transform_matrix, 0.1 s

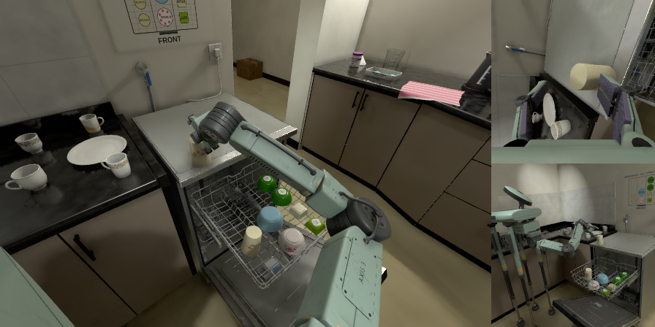R 655 481 986, 41 72 -56, -2 -61 -79, 86. Base. Head 32 39. Camera 229 45 1344, 66 41 -63, 52 -85 0
matrix: 0.911 -0.018 0.412 0.655 -0.337 -0.607 0.720 0.481 0.237 -0.795 -0.559 0.986; gripper: 0.086
base: 0.000 0.000 0.000
head: 0.550 0.679

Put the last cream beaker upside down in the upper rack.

matrix: 0.918 0.255 0.304 0.658 0.009 -0.779 0.627 0.488 0.397 -0.573 -0.717 0.986
